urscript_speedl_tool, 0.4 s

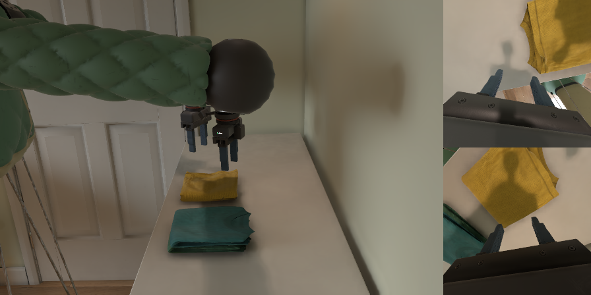R -1 455 1139, 0 100 2, 40 -2 92, 59. L -100 460 1313, 0 100 1, -50 1 -87, 59. Base. Camera 1314, -2 34 94, 100 5 0

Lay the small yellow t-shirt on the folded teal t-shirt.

speedl(in_tool([-0.006, -0.137, -0.004, -0.03, 0.00, 0.74]), a=5) # right
rq_move(143) # right
speedl(in_tool([0.043, -0.010, -0.010, 0.02, 0.00, 0.72]), a=5) # left
rq_move(134) # left
set_base([0.000, 0.000, 0.000])
